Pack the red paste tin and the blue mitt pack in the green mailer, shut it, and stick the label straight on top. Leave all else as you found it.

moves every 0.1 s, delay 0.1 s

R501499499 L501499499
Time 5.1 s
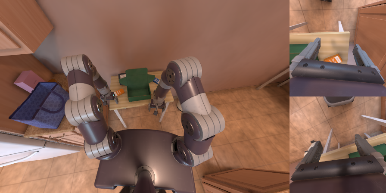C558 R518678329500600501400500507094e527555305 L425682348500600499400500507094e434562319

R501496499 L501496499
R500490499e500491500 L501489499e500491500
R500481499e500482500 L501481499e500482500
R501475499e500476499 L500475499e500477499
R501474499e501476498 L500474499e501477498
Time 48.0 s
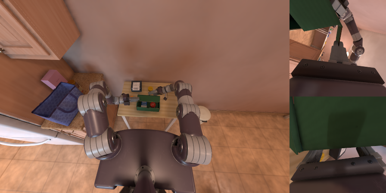C558 R513703384418557506445425464090e555619334 L485678353600503509501402519002e432610329

R500499498501500500500 L501517498536499498500
L501516501535499498500
R500499498500499500500 L501516503535498498500
R500499498500499500500 L501515504533498498500
L501511504526498498500
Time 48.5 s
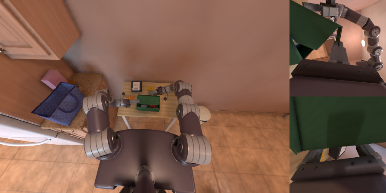C558 R512703384418557506445425463090e555619334 L485687354599492507496410457002e432626327

L501506503517498499500
L501503502
L501500500
L500496498492499501500
L500492496481499501500
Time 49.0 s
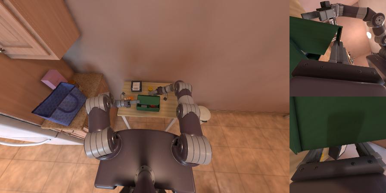C558 R512703384418557507445426463090e555619334 L485690355599489505495420440002e433633326

L500485494464499502500
L500479493453499503528
L500480495458499503500
R500499498500500500500 L500486498471500502500
L500492498485500501500
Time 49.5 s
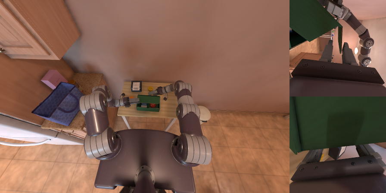C558 R512703384418557506445425463090e555619334 L485682353599500510500400498030e432618327

hold
hold
L500499499
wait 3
L496497498497500500500
L490495498493500500500
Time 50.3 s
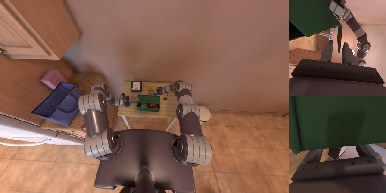C558 R512703384418557506445426463090e555618334 L485681352599501510501400506030e432614328

L481492498488500501500
L475487498487500503500
L480476495499498507500
L490465493514496513470
L505461491524496517500
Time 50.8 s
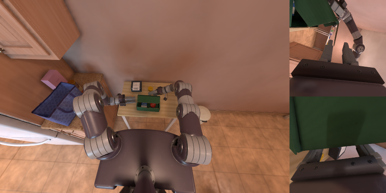C558 R512703384418557506445425463090e555618334 L476675351599507511505402519030e425605325

L518464489527498519500
L532476489527500521500
L542489490525501523500
L546499491524502524500
R501499499 L544504492523502524500
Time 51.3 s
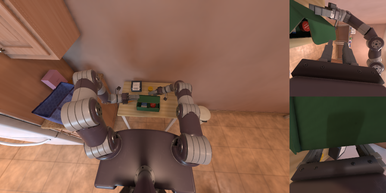C558 R512703384418557506445425463090e555619334 L489661347590536525542414473009e442573312

L537509494519502522500
L529511497515502519500
L520509499510502514500
L512506500506501509500
L505503500503500504500
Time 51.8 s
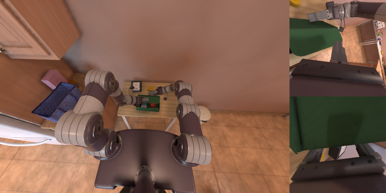C558 R512703384418557506445425463090e554619334 L504666346576555535565442450000e457568305

hold
hold
hold
R501500498500502500500 L499504499
R503501497500503500500 L499509498500501500500
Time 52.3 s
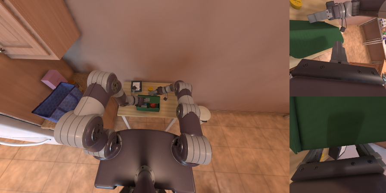C558 R512703384418557507445426463090e555619334 L505667346575556536566444449000e458568304

L499515497500502500500
L498519498
L498518498501501500500
L498514497500501500500
R499499498 L499510497
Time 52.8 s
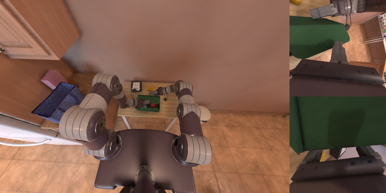C558 R513704383419557509444425464090e555618334 L505676345576556534565445448000e458575308

R499499498501499500500 L499511497
R499500498502499500500 L499515497
R500500498502499500500 L499519497
R500500498501499500500 L499520499
R500499498501499500500 L500520500
